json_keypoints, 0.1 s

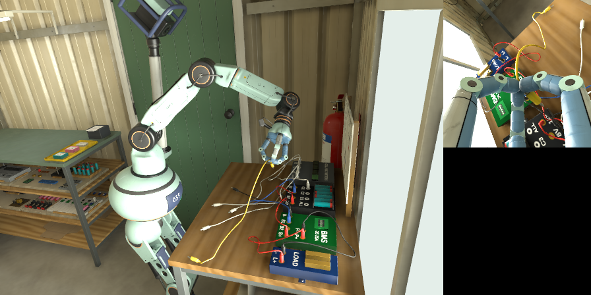R 541 -80 242, -13 -77 -62, -31 63 -71, 0, tips 0 -4 134, 9 6 133, -6 4 135. Base. Camera 714 -1019 711, -33 86 -39, 94 32 -9
{"arm": {"points": [556.9, 12.0, 317.3, 544.4, -86.8, 249.6, 538.2, -74.2, 235.3], "thumb": [0.0, -4.2, 134.0], "index": [9.2, 6.3, 132.6], "middle": [-5.9, 4.3, 134.7]}, "base": [0.0, 0.0, 0.000]}

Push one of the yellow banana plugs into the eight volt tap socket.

{"arm": {"points": [590.0, 54.3, 277.1, 588.9, -51.8, 220.2, 581.3, -41.6, 204.8], "thumb": [0.0, 7.8, 124.1], "index": [-3.7, -2.7, 121.7], "middle": [10.1, -5.7, 119.7]}, "base": [0.2, 0.0, 0.000]}
